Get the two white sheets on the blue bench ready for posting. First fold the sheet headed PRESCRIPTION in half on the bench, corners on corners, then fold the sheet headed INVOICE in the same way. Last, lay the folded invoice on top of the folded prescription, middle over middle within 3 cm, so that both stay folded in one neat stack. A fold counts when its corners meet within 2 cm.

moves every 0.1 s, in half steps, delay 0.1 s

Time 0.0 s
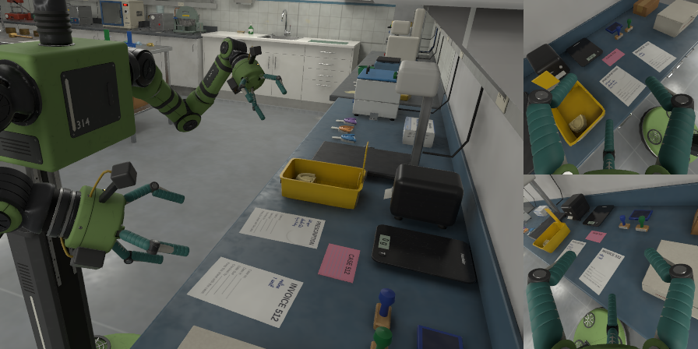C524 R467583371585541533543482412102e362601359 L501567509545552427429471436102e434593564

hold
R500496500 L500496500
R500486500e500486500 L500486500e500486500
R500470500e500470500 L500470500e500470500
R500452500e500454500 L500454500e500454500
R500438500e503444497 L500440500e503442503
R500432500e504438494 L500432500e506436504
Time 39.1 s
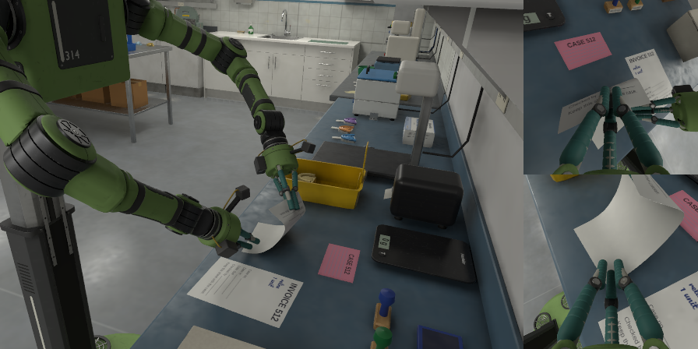C524 R493632442557561554582461458013e427552370 L517613452526567431466439428006e472541545

R501508502
hold
hold
hold
hold
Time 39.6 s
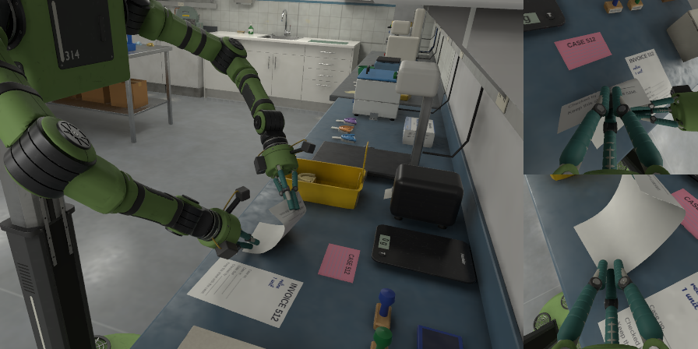C524 R493633442558561554582461458012e426552370 L517613452526567431466439428006e472541545

L491510499499492496500
L481516496497486493500
L475522497494478490500
L473524496492472486500
L469528497492466484500
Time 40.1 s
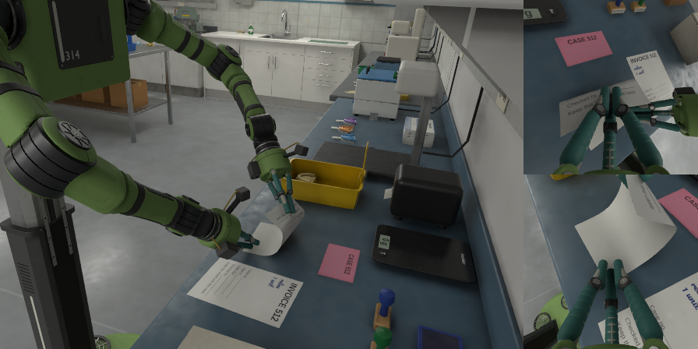C524 R493633442557561554582461458012e426552370 L514615451533565432469439427006e468547546

L466532500491464482500
L465534505491464482500
L466536511494472483500
L462536513494482485500
L463536514497492486500
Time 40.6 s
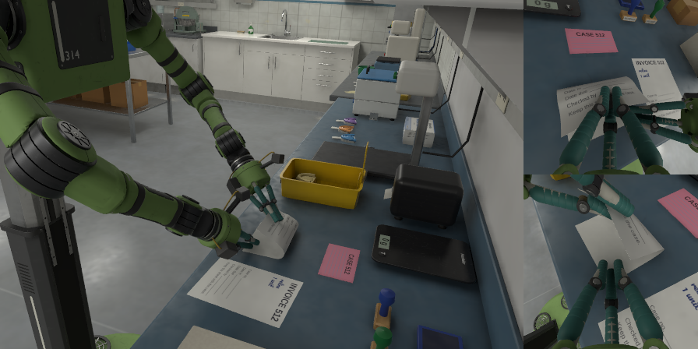C524 R493633442557561554582461458012e426552370 L507622451554557438479438424006e447567546

L462536513498496488497
L471528509
L482516505499500496504
hold
L498502501
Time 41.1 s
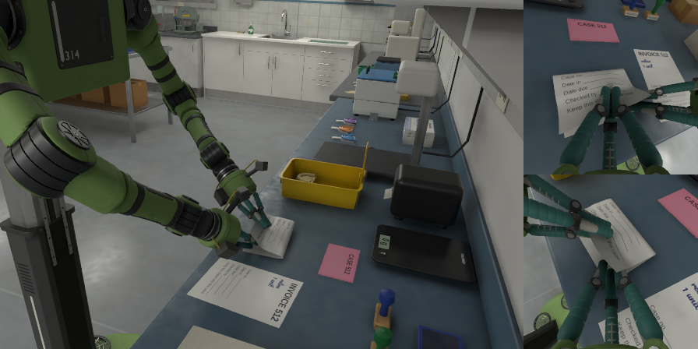C524 R493633442558561554582461458012e426552370 L501627453559552439477438425008e435574545

hold
hold
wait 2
L499514509500496500503
L496528517500492500503
L494536517500492500503
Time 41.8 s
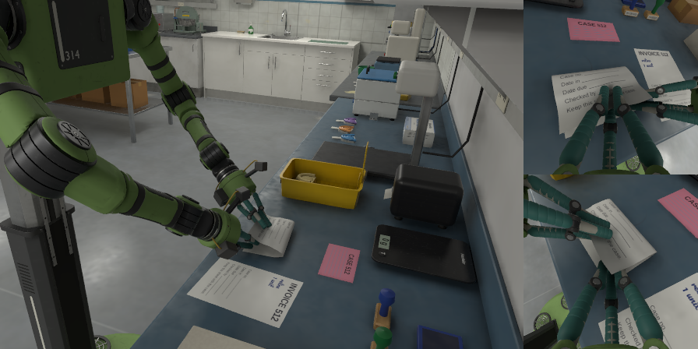C524 R493633442557561554582461458012e426552370 L501628454560552439477438425008e434574546

L494534513500496500503
L496524506500498500497
R502500499
R498490494
R491480487
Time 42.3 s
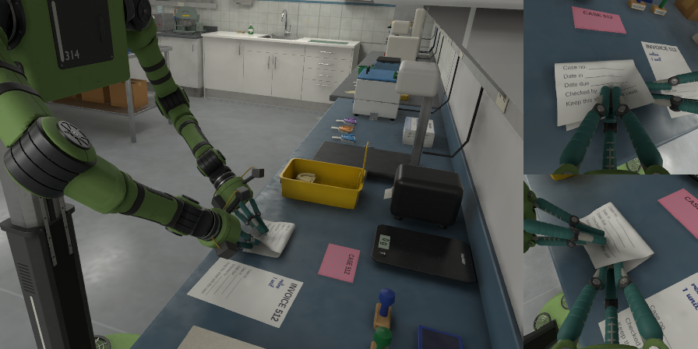C524 R493633442558561554582461458013e426552371 L500633456561552440479438425004e429576544

R476476471
R468476455
R477466445
R499448442
R526430451
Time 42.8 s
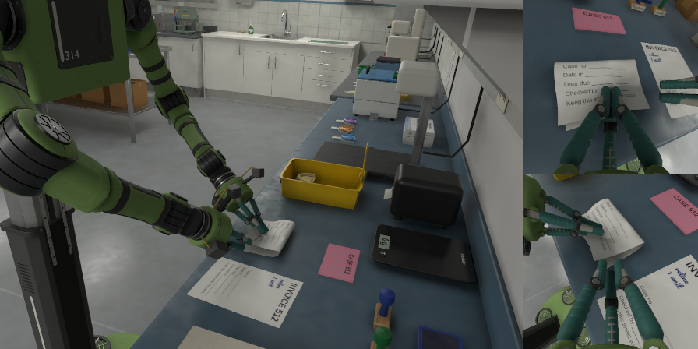C524 R489627435558561554582460458014e424548363 L500633456561552440479438425004e429576544

R548426464
R573444506500496500500
R593470548
R603494583500494500500
R602512598498494501500
